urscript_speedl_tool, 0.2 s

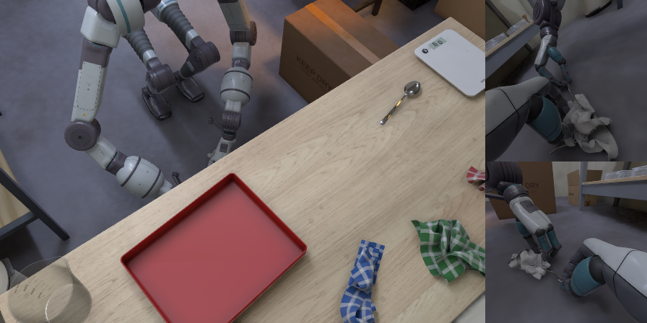R -170 1760 883, -2 84 54, 100 -1 4, 0, tips 21 48 153, 28 66 154, 7 68 154. L -101 1759 995, 0 100 0, 24 0 97, 26, tips 22 -36 152, 30 -81 154, 6 -83 154. Base. Camera 1790, 0 87 50, 100 0 0

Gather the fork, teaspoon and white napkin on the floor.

speedl(in_tool([0.000, 0.000, 0.000, 0.00, 0.00, 0.00]), a=5) # right
rq_move(255) # right
set_thumb([0.000, 0.000, 0.000]) # right
set_index([0.000, 0.000, 0.000]) # right
set_middle([0.000, 0.000, 0.000]) # right
speedl(in_tool([0.001, -0.005, 0.023, 0.00, 0.00, 0.00]), a=5) # left
rq_move(206) # left
set_thumb([-0.002, 0.010, 0.002]) # left
set_index([0.000, 0.000, 0.000]) # left
set_middle([0.000, 0.000, 0.000]) # left
set_base([0.000, 0.000, 0.00])
